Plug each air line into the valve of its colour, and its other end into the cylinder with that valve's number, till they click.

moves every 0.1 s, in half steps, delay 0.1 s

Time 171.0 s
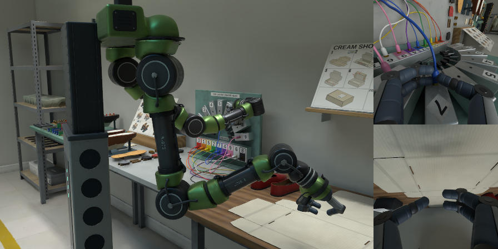C509 R607606493542581541431500572023t500480630i512520630m488520630e494596498 L562568706466566567464425555004t500510625i512489630m488489630e509562627

L500500500
hold
hold
hold
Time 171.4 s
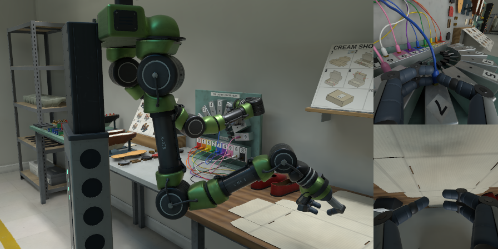C509 R607606493542581541431500572023t500480630i512520630m488520630e494596498 L562568706465566567464425555004t500510625i512489630m488489630e509562627

Lt500480484i500521486
L500498497t500486490i500515490m500515490
Lt500499500i500503497m500503497
L500496497t500509504i500493500m500493500
L502496496t500511505i500492500m500492500
L501494494t500512505i500491501m500491501
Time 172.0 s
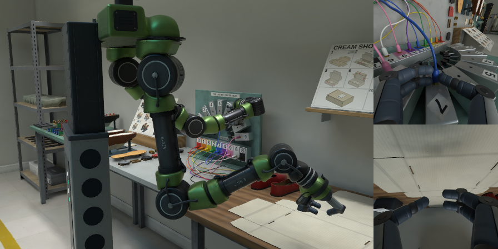C509 R607606493542581541431500572023t500480630i512520630m488520630e494596498 L563568705465566567464425556011t500514627i512486630m488486630e509562627

L503486488t500505502i500495501m500496501
L508476477t500501500i500499500m500499500
L508462457494504499500
L503456436490510497500
